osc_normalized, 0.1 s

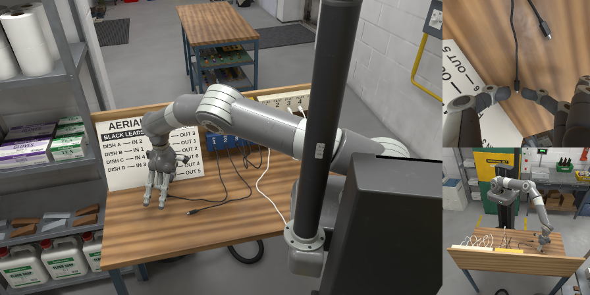R 331 647 69, 0 0 -100, -99 11 0, 18, tips 0 -22 158, 30 122 159, 0 19 160, -30 123 159. Base. Camera -557 218 944, 78 18 -59, 20 -98 -4

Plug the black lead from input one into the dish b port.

[0.000, 0.000, 0.000, 0.000, 0.000, 0.000, 0.77, 0.000, 0.000, 0.000, 0.000, 0.000, 0.000, 0.000, 0.000, 0.000, 0.000, 0.000, 0.000, 0.000, 0.000, 0.000]
